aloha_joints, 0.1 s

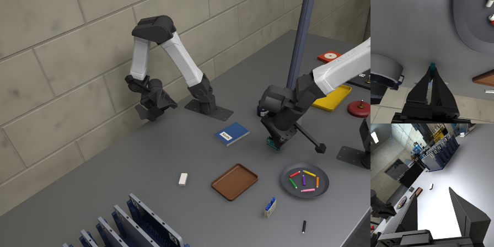R joints -64 24 136 86 18 52, 289 -380 122, 73 67 -13, 55 -69 -48, 75. L joints 65 -9 136 29 71 -34, 148 38 28, -13 -48 -87, 97 -22 -3, 10. Camera 909 357 792, -57 -54 -62, -59 79 -14
[1.133, -0.154, 2.374, 0.511, 1.244, -0.585, 0.13, -1.126, 0.426, 2.370, 1.499, 0.321, 0.901, 1.00]

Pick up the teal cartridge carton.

[1.133, -0.146, 2.388, 0.490, 1.245, -0.583, 0.10, -1.126, 0.426, 2.370, 1.499, 0.321, 0.901, 1.00]
